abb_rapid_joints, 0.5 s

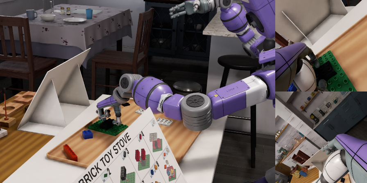R joints 77 71 3 116 -83 63 -91, 496 -248 417, 28 94 -21, 94 -31 -12, 96, tips 15 -12 123, 21 106 124, 4 106 125, -13 107 122. L joints 100 38 -63 77 56 -60 23, 685 183 25, 2 -2 -100, -97 24 -2, 20, tips 16 -23 106, 18 -70 107, 6 -45 63, -10 -43 56. Torso joints 323. Base. Camera 189 1570 680, 25 -91 -33, -96 -28 3
T_ROB_R: MoveAbsJ [76.7,71.1,3.0,115.6,-82.9,62.5,-90.6], vmax, fine, tool0;
T_ROB_R: g_MoveTo 96.0;
T_ROB_R: Set_thumb [14.9,-12.0,123.1];
T_ROB_R: Set_index [21.1,105.6,124.2];
T_ROB_R: Set_middle [3.9,106.3,125.3];
T_ROB_R: Set_ring [-12.5,106.7,121.6];
T_ROB_L: MoveAbsJ [99.7,37.8,-63.4,77.0,56.0,-60.3,22.7], vmax, fine, tool0;
T_ROB_L: g_MoveTo 19.8;
T_ROB_L: Set_thumb [16.4,-22.6,106.2];
T_ROB_L: Set_index [17.5,-69.5,106.7];
T_ROB_L: Set_middle [6.3,-45.3,62.7];
T_ROB_L: Set_ring [-10.0,-43.2,55.9];
Set_torso [323.0];
Set_base [0.0,0.0,0.0];

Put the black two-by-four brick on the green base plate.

T_ROB_R: MoveAbsJ [76.4,71.1,3.2,115.6,-82.9,62.5,-90.6], vmax, fine, tool0;
T_ROB_L: MoveAbsJ [101.6,37.9,-63.5,77.2,57.3,-62.4,22.6], vmax, fine, tool0;
T_ROB_L: g_MoveTo 16.8;
T_ROB_L: Set_thumb [16.3,-25.0,105.4];
T_ROB_L: Set_index [16.6,-70.0,108.3];
T_ROB_L: Set_middle [6.3,-44.3,66.2];
T_ROB_L: Set_ring [-10.0,-42.2,58.9];
Set_base [-0.1,-0.2,0.0];
